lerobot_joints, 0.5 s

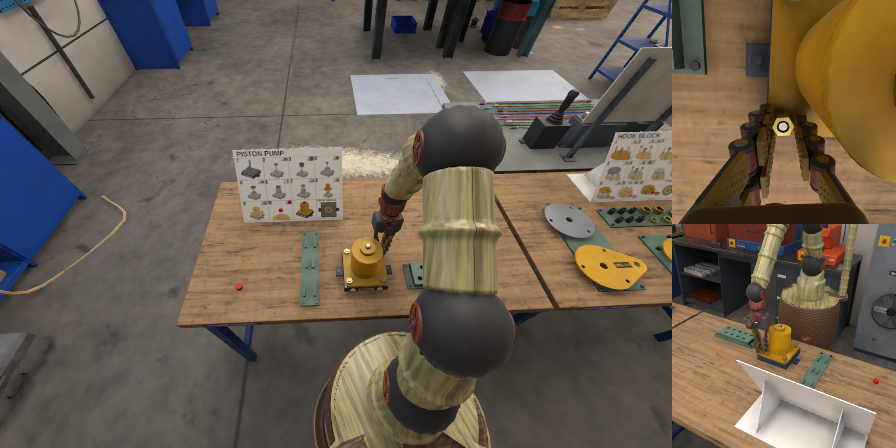R joints 27 12 37 100 5 34 164, 465 -202 906, -3 6 -100, 25 97 6, 19. Torso joints 252. Base. Camera 45 159 1737, 56 -25 -79, -40 -92 0
{"j1.pos": 26.6, "j2.pos": 11.8, "j3.pos": 37.2, "j4.pos": 100.0, "j5.pos": 4.8, "j6.pos": 33.9, "j7.pos": 164.0, "grip.pos": 14, "t1.pos": 252.3, "forward.pos": 0.0, "left.pos": 0.0, "turn_left.pos": 0.0}

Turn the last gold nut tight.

{"j1.pos": 26.7, "j2.pos": 11.9, "j3.pos": 37.3, "j4.pos": 99.7, "j5.pos": 4.9, "j6.pos": 34.2, "j7.pos": 167.8, "grip.pos": 26, "t1.pos": 252.3, "forward.pos": 0.0, "left.pos": 0.1, "turn_left.pos": 0.0}
